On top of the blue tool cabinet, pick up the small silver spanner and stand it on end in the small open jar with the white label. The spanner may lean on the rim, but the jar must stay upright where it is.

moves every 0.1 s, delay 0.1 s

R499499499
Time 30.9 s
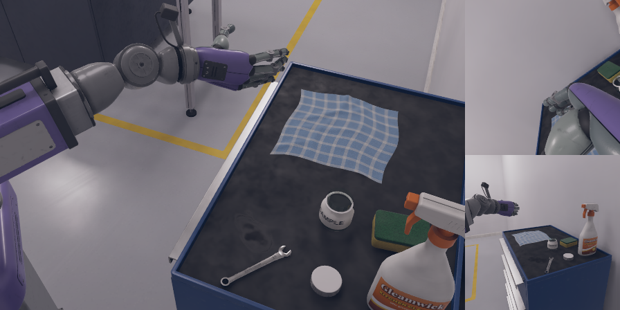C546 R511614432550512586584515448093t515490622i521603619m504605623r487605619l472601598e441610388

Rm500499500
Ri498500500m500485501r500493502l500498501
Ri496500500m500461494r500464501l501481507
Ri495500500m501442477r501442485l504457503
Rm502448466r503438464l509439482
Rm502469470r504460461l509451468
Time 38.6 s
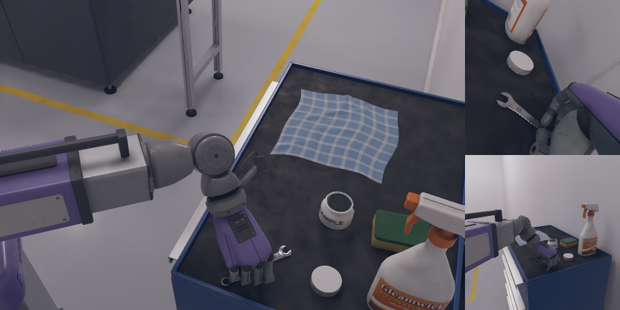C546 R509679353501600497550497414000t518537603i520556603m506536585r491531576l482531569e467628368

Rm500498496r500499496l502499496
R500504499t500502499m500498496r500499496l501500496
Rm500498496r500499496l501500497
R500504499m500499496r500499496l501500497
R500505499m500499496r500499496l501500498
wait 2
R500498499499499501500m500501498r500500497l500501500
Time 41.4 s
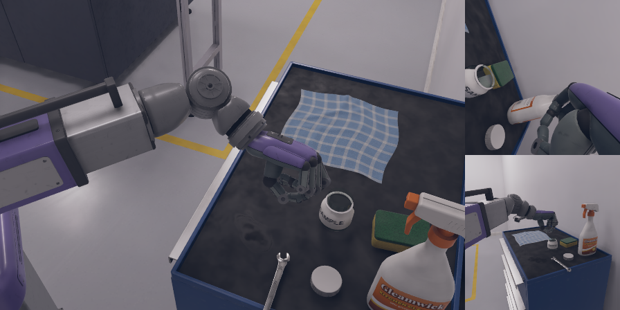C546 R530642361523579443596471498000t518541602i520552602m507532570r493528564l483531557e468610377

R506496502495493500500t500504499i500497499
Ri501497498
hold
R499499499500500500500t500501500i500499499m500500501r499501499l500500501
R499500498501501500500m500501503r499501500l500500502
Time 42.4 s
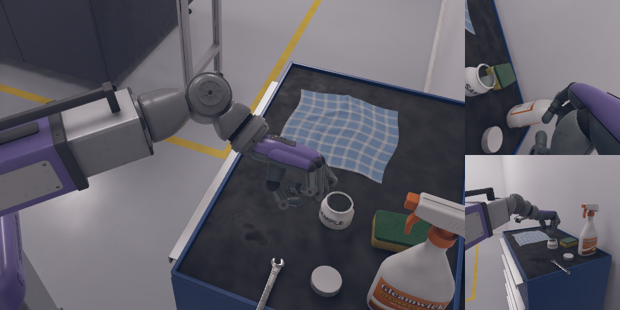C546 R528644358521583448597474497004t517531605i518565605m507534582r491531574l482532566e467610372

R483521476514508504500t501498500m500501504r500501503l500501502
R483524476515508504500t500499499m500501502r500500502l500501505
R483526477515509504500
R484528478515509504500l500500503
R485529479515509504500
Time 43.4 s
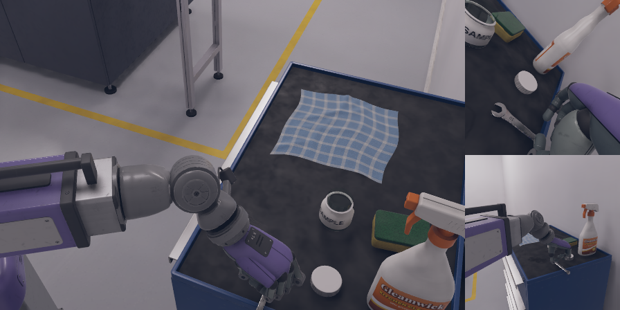C546 R514672340500599490593496463007t517529604i518566605m506536586r491531579l482532570e462622348

R498502498501501500500
hold
hold
R500504499
R500508499
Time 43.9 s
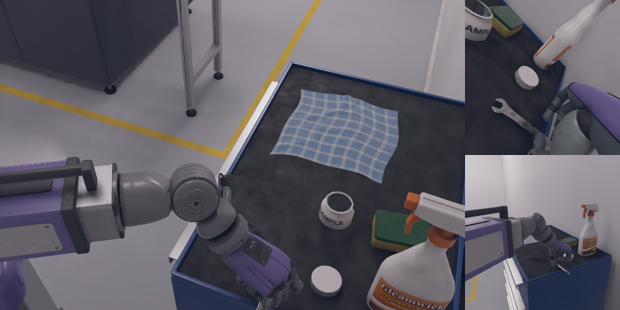C546 R514674340500600490593497463007t517529604i518566605m506536586r491531579l482532570e462623347

R499510499
R499509499
R499508499
R500505499
R499503499
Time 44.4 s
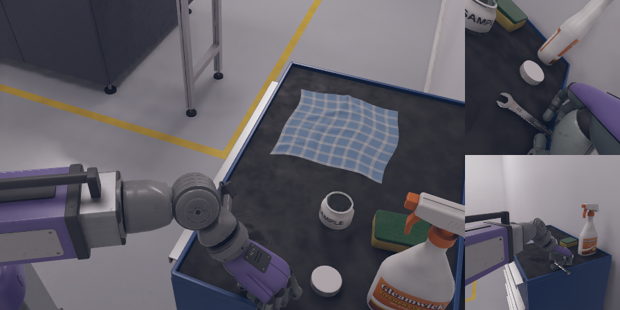C546 R514678340500600490593497463007t517529604i518566605m506536586r491531579l482532570e462627347

hold
R499499499
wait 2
Rt500503500i500496499
Rt500505500i501495499
Ri501495499
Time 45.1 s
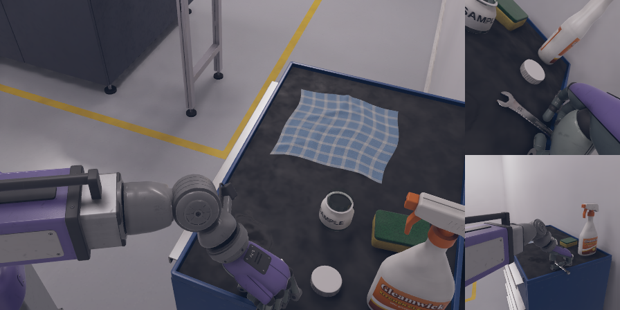C546 R514678340500600490593497463004t517531604i518564605m506536586r491531579l482532570e462627347

Ri501495499
Ri500495499
Rt500502500i500495499
Rt500502500i500496499
Rt501500500i500499500
Rt501502498i501498498m500500499r500500498l501500499
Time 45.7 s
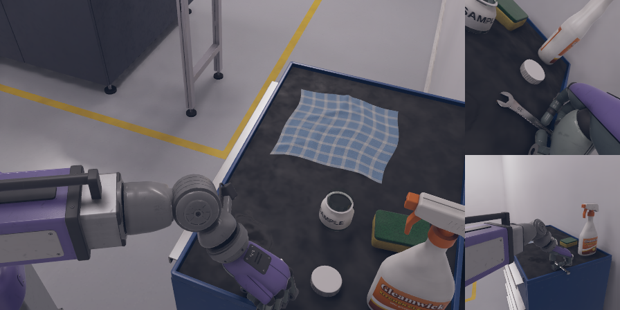C546 R514678340500600490593497463000t517535604i519557604m506536586r491531579l482532570e462627347

Rt501504497i501496497m500498496r500499496l501499496
Rl502499496
Rt500504499i501495498m500498496r500499496l502499496
Rt499502499m500498496r500499496l501499496
Ri500497499m500499496r500499496l501499496
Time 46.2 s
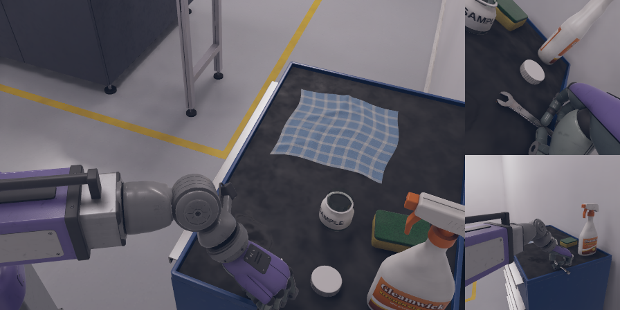C546 R514678340500600490593497463000t518537603i520556602m506534581r491530574l484531565e462627347

Rm500499496r500499496
Rm500499496r500499496l500500498
R499497500
R500492501m500500497r500500496l500501499
R502487506500498500500
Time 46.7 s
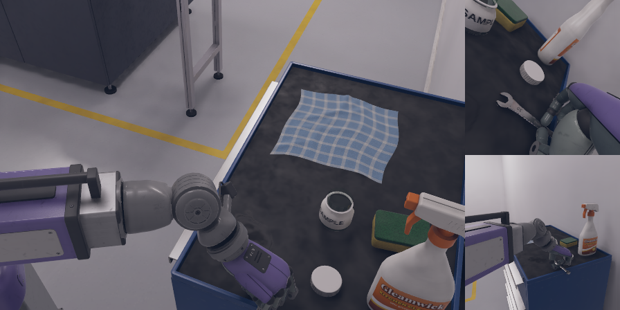C546 R514677340500600490593497463000t518537603i519556603m507532576r492529570l483530561e462626347

R504485512501496500500
R507487521501493500500
R509490528500491500500r500500497
R511493532500489500500
R510496531500488500500
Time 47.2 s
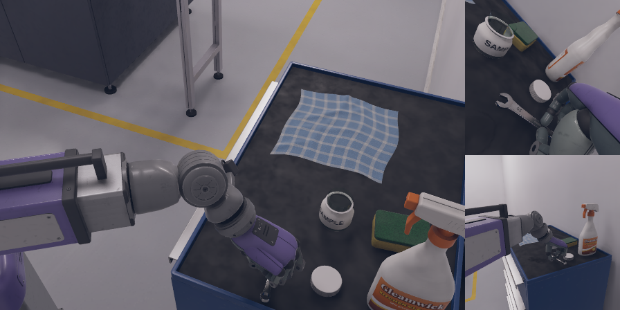C546 R518671351501600491597497475000t518537603i519556603m507533575r492529568l483531560e465621354

R508498525500489500500
R506499519501492500500
R503499509501496500500
hold
hold
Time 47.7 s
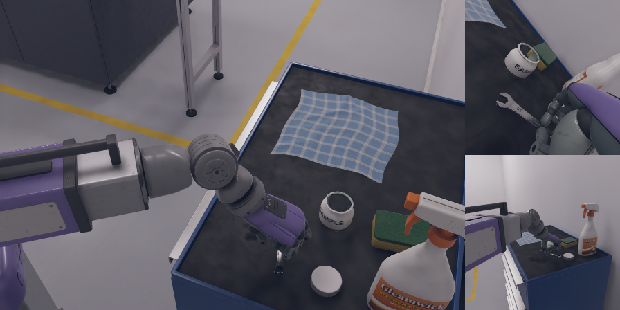C546 R521671360501600491599497486000t518537603i519556603m507533575r492529568l483531560e468621358

hold
R499494499500499499500
R499489499498498499500
R500484500496497498500
R501481501495495498500
R502478502493493497500
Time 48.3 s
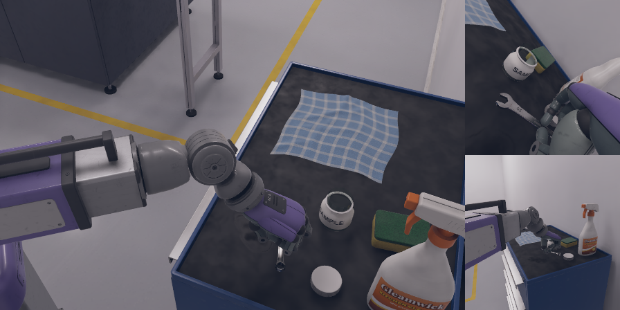C546 R521666360504599487599495489000t518537603i519556603m507533575r492529568l483531560e467617359

R504476502491492497500
R506474503490491496500
R508473504489490496500
R511472505487488495500
R513474506486487495500
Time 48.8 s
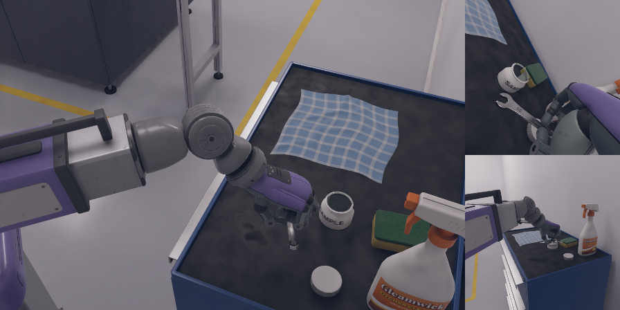C546 R525654361512595472599489507000t518537603i519556603m507533575r492529568l483531560e467609363

R514476507486487494500
R515478507486487494500
R516482507486487494500
R517484508486487494500
R517486508486487495500
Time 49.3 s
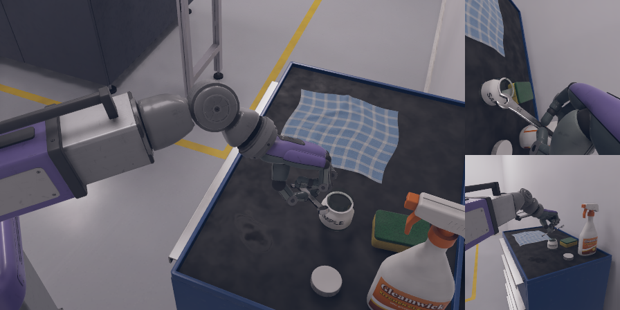C546 R534643364530584454593485533000t518537603i519556603m507533575r492529568l483531560e470606367

R518488508486487495500
R518490508486487494500
R518493508485487494500
R518496508485487494500
R518499507486487494500
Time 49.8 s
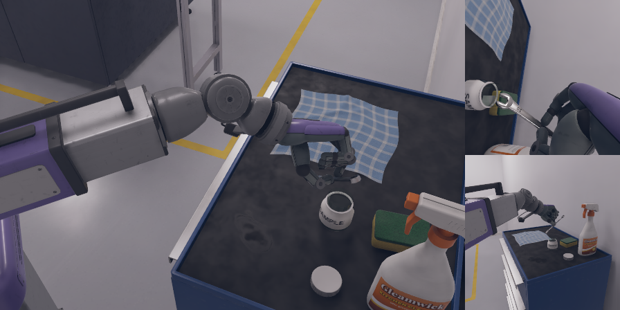C546 R544637369548567443582489556000t518537603i519556603m507533575r492529568l483531560e475607371

R516501507488488495500
R513502505489489495500
R511504504490490496500
R509505503491492497500
R507505503494494497500
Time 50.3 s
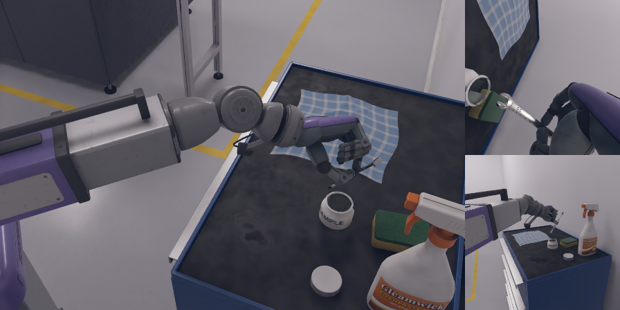C546 R553638372565549442568497573000t518537603i519556603m507533575r492529568l483531560e478613371

R505504502496495498500
R502503500497497499500
hold
hold
hold
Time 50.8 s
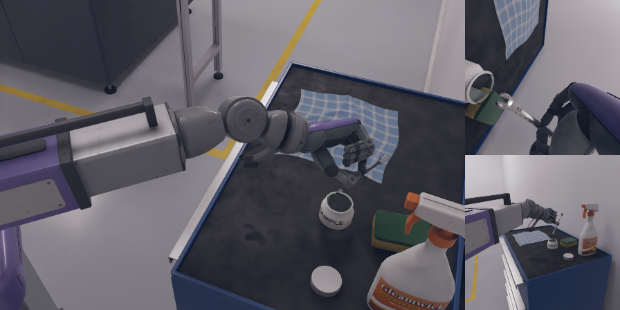C546 R554640373568545442564500576000t518537603i519556603m507533575r492529568l483531560e479615371

R502503499
R505508500
R504511500
R500512501
R497514501
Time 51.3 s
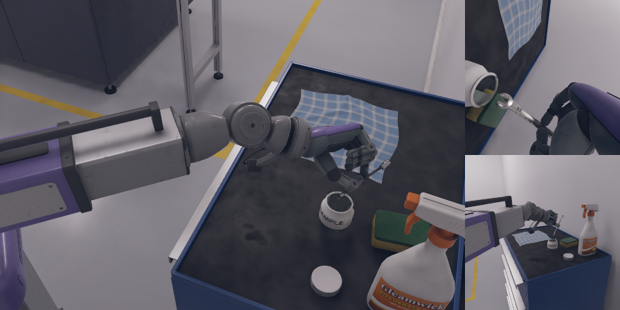C546 R556644373568545442565500576000t518537603i519556603m507533575r492529568l483531560e481618371

R496516502
R495518503
R494519504
R495518503
R495516503
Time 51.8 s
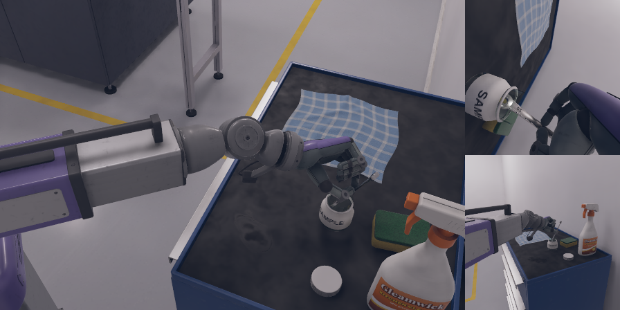C546 R554654375568545442565500576000t518537603i519556603m507533575r492529568l483531560e479626373

R496514502
R496511502
R497508501
R498505501
R499502500
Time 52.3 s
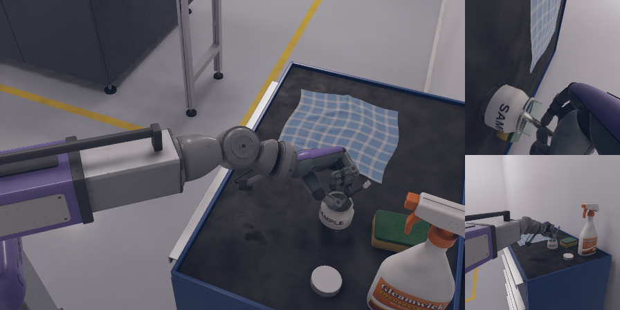C546 R552659376568545442565500576000t518537603i519556603m507533575r492529568l483531560e478631374

hold
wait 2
R499499499t500501499i500498499r500500499
R498500500t500499500i500499500r500500501l501500500
Ri500501500r500500499l500500499
R498498500r500500499l499500500
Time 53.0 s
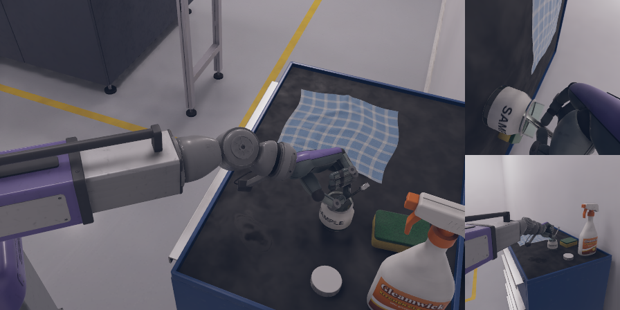C546 R552660376568545442565500576000t518537603i519556603m507533575r492529568l483531559e477631374

R496496502t500499500i500502500r500500499l500500501
R493493504t500498500i500503501m500500501r500500501l500500502
R488490508t500494501i499507502m500501503r500500504l501500505
R484486512t500492502i498509502r499501507l500500504
R477479517t499490502i498511501m500501503r499501506l500500506
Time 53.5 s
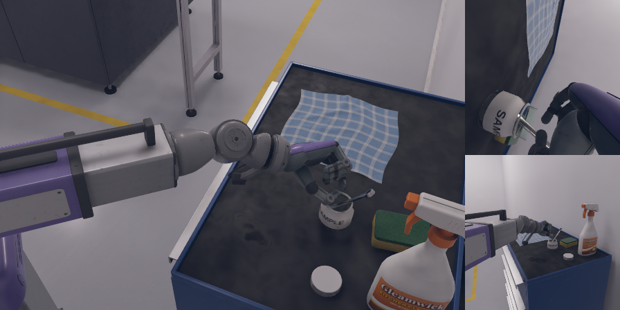C546 R547655381568545443564500576005t518530604i518565605m507534577r492530573l483531563e473628377

R473473521t498490502i498511501m500501503r499502505l500500505
R474472520t499492501i499509500m500501503r500501503l500501503
R479475517t500496500m500501503r500501502l500501502
R484480512m500502507l500501502
R489485508l500501504
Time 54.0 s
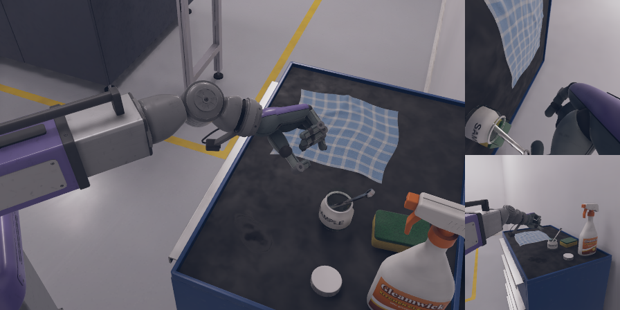C546 R537644389568545443565500576020t517521605i517575605m507535582r491531577l482531568e463618384

R493491504r500500501l500501502
Rl500501502
hold
hold
hold
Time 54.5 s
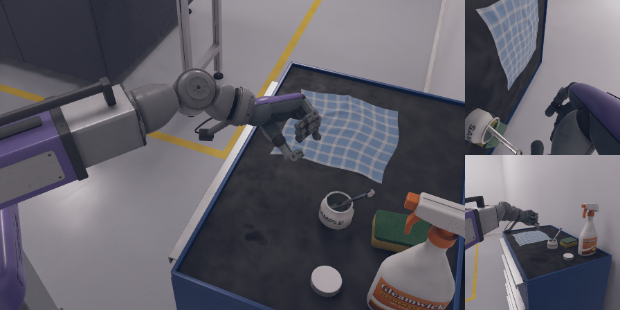C546 R535642391568545442565500576020t517521605i517575605m507536586r491531579l482532570e462617385

hold
hold
hold
hold
hold
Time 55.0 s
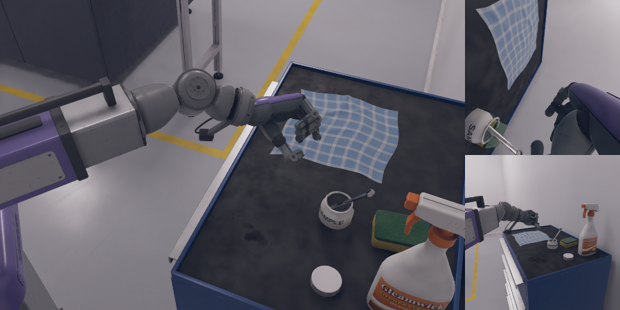C546 R535642391568545442565500576020t517521605i517575605m507536586r491531579l482532570e462617385

done
